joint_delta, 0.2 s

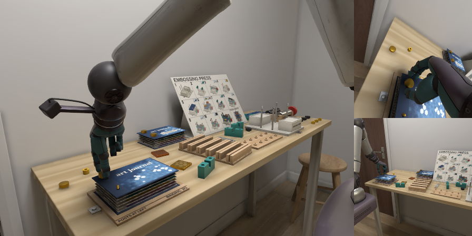R joints -24 33 9 96 -56 39 89, 569 217 71, -1 -1 -100, 95 -30 -1, 31, tips 15 23 124, 24 70 126, 6 70 125, -10 40 66, -21 40 59. Torso joints 585. Base. Camera 83 433 298, 71 -67 -21, -69 -72 -3

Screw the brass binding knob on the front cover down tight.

R665483621551505317194499t500499500i500500500m500500500l499500499 B500500500
